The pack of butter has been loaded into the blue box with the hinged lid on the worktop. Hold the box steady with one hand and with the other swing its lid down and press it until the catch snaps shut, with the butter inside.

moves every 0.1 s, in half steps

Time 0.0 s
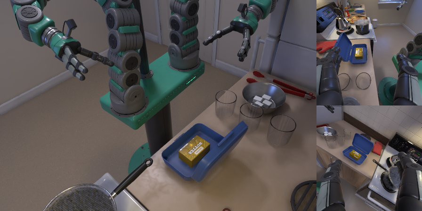C542 R450597402579541455471461413126t500425646i512574647m488574647e414556493 L548611439430541441438505578126t500575645i512426647m488426647e579559536

hold
Le507506504
Le517516511
Le523524516
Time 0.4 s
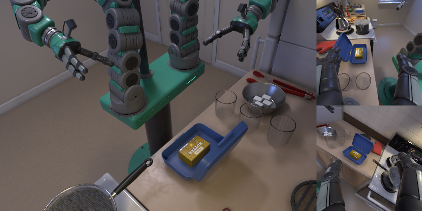C542 R450597402579541455471461413126t500425646i512574647m488574647e414556493 L548611439430541441438505578126t500575645i512426647m488426647e580561537

Le523526516
Le522526515
Le520528513
Le519528512
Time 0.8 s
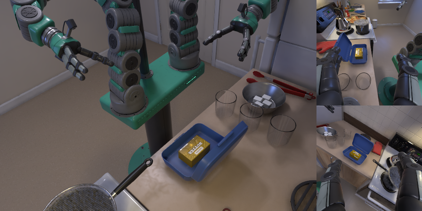C542 R450597402579541455471461413126t500425646i512574647m488574647e414556493 L548611439430541441437505578126t500575645i512426647m488426647e585566540

hold
hold
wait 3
R506510497501500501500t500501500i500499500m500499500 L494500492504496498500t500498500i500502500m500502500
R511520494504498504500t500507500i500493500m500493500 L485500481508488497500t500493500i500507500m500507500
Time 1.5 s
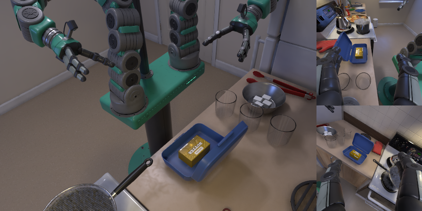C542 R450598402579542455471461412126t500426646i512573647m488573647e414556492 L547612438432543441436504577126t500574646i512427647m488427647e584565539

R519534491510498507500t500512500i500488500m500488500 L478500468511480494500t500488500i500512500m500512500
R525546485513498509500t500511500i500489500m500489500 L473498458515476492500t500489500i500511500m500511500
R531556482515498511500t500509499i500490499m500490499 L470500453518472492500t500491500i500511500m500511500
R536562482516496512500t500507500i500489500m500489500 L470502450519470491500t500493500i500511500m500511500
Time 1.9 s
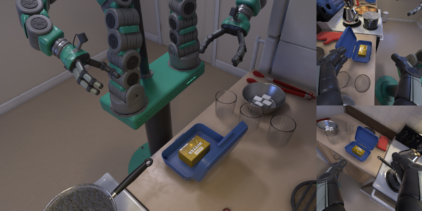C542 R456609399577552462476468408102t500439646i512559647m488559647e417554486 L542612429446554435423499564102t500561646i512441647m488441647e571556534

R539566482517496514500t500506500i500489500m500489500 L471504449519468491500t500495500i500511500m500511500
R535566480516498515500t500506500i500488500m500488500 L474506446519468491500t500495500i500511500m500511500
R533564482516498512500t500506500i500489500m500489500e526490442 L477508446519470491500t500494500i500511500m500511500
R533564482516496512500t500507500i500496500m500496500 L478508444519470491500t500492500i500504500m500504500
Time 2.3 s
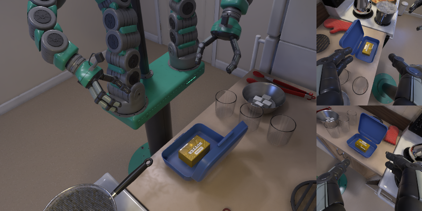C542 R464623395572563471481478404082t500446646i512545647m488545647e421552474 L537613417464567435411497545082t500554646i512454647m488454647e551547523

R532566481517496514500t500508500i500496500m500496500 L480508443518470489500t500491500i500505500m500505500
R533566482516496512500t500509500 L481510444517470491500t500491500i500504500m500504500
R533568482515498514500t500505500i500492499m500492499 L484510444518470492500t500502500i500501500m500501500
R531570482516498515500t500499500i500499500m500499500 L485508442518470492500t500494499i500508499m500508499
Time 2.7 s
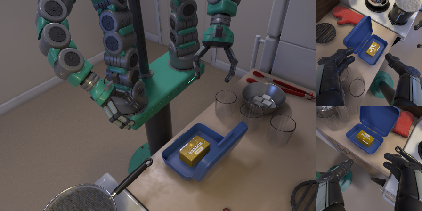C542 R471638391566573481485488402069t500455646i512541646m488541646e426552459 L534615405483578439403498524073t500548646i512457647m488457647e528545508

R529570483517496514500t500501500 L485512442519470491500t500501500i500502500m500502500
R528570482516498512500 L488512442518470489500t500496500i500501500m500501500
R528570482515498511500 L489514441517470491500t500496500i500501500m500501500
R528568485512498511500 L489514441518470492500t500496500i500499500m500499500
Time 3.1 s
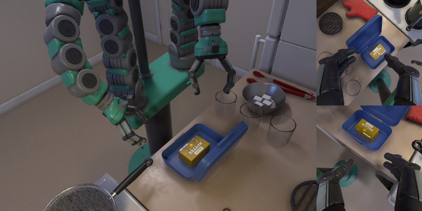C542 R477654388560580492489499401070t500455646i512542647m488542647e432554442 L532618393502586449400504502066t500543646i512460647m488460647e512552490

R522562485e516522444 L492516444520472494500i500499500m500499500
R517556488e501526458 L494512448517474494500
R511544491500500500500 L496512458513480495500
R508530494 L498508470508486497500
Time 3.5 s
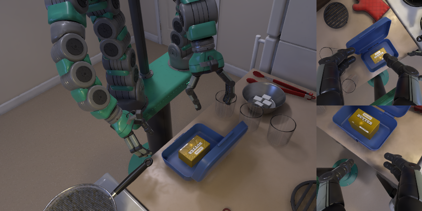C542 R480664385558581494489500401070t500455646i512542647m488542647e433559431 L531621383514591462402509486065t500542646i512460647m488460647e513560474

R506514500 L501506484504492498500e513506474
R501504501
hold
hold
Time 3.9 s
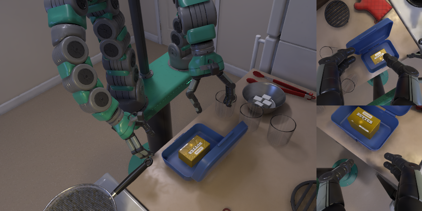C542 R480666386558581494489500401070t500455646i512542647m488542647e432561430 L531622382516592463402510483065t500542646i512460647m488460647e514561471

R505510494t500502500i500498500m500498500 L512504484t500498500i500502500m500502500
R512522490t500504500i500495500m500495500 L523508467t500492500i500508500m500508500
R519528485t500505500 L536516446t500488500i500512500m500512500
R524530486t500505500i500495500m500495500 L543514436t500499500i500501500m500501500e566538435
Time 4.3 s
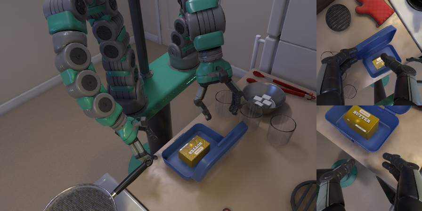C542 R483670383558581494489500401062t500459646i512538647m488538647e432563426 L536624374516592463402510483049t500534646i512467647m488467647e521565464

R525532485t500505500i500495500m500495500 L549520430t500497499i500502499m500502499e564540428
R525530485t500505500i500495500m500495500 L549520430t500496500i500503500m500503500e553542429
R525526485t500505500i500495500m500495500 L550524432t500496500i500503500m500503500e549550430
R526518486t500505500i500495500m500495500 L553530437t500498500e542554435
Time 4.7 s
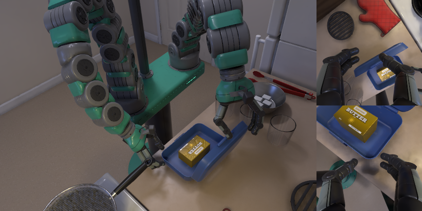C542 R489676380558581494489500401051t500465646i512533647m488533647e433568419 L547628359515592463402510483045t500531646i512469647m488469647e535575448

R521512489t500505500i500495500m500495500 L549542445499498499500t500499500i500501500m500501500e531552447
R511506494t500506500i500495500m500495500 L540566458t500498500
Rt500506500i500499500m500494500 L529578469t500497500i500502500m500502500
Rt500506500m500494500 L518578481t500499500i500501500m500501500
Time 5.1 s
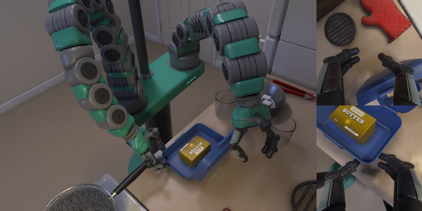C542 R491677379558581493489500401040t500471646i512530647m488527647e435569416 L555642351516592464402510483042t500529646i512470647m488470647e540586439

Rt500500499m500494500 L504554496t500498500i500501500m500501500
Rm500494500 L490526510t500500499i500502500m500502500
Rm500494500 L475498526501500501500t500500499
Rt500499500m500494500 L459476541t500501500
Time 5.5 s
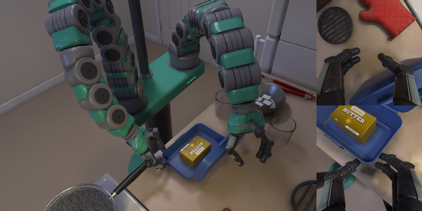C542 R491677379558581494489500401038t500470645i512530647m488520647e435569416 L552646354515592464402510483040t500529645i512471647m488471647e538584441

Rm500494500 L450466554501500501500
Rm500494500 L443470561504500501500
Rm500494500 L438472563504502501500
Rm500494500 L437482564504502501500
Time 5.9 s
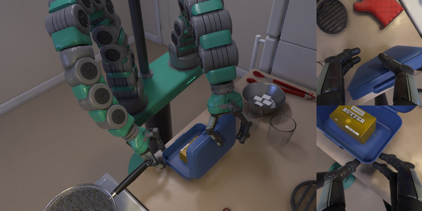C542 R491677379558581494489500401035t500470645i512530647m488514647e435569416 L540640367515592465402509483040t500529645i512472647m488472647e526572453

Rm500494500 L437494564504500501500
Rm500494499 L437504564506500503500
Rm500494499 L441520563
Rt500501500i500498500m500499500 L444528560504500501500
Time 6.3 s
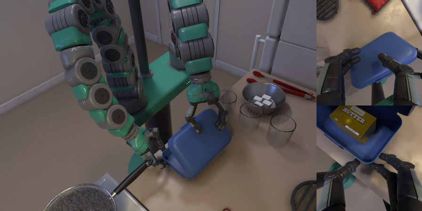C542 R491677379558581494489500401031t500470645i512530647m488507646e435569416 L527642380513593467402508484040t500529645i512472647m488472647e513565464

Rt500502500i500497500m500499500 L445544556506500500500
Rt500503500i500496499m500497500 L448554553507500501500
Rt500505500i500494500 L456556544
Rt500501500i500499500m500499500 L470554535
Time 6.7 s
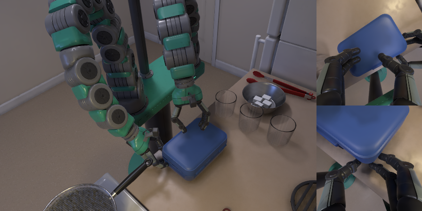C542 R491677379558581494489500401026t500473646i512528647m488505646e435569416 L517654391513594470402508484040t500529645i512472647m488472647e503566471

Rt500501500i500498500 L480544522
Ri500498499 L489534512
Rt500503499i500496499m500498499 L496526504
Ri500497499 L499524501
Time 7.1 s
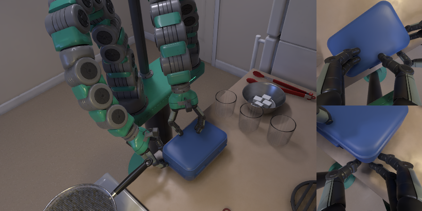C542 R491677379558581493489500401025t500473645i512527647m488505646e435569416 L514660393512594470402508484039t500528645i512472647m488472647e499569472

L500522500
L501516499
hold
hold
R487492505t500501500i500499500 L503498500t500508501i500495500m500495500
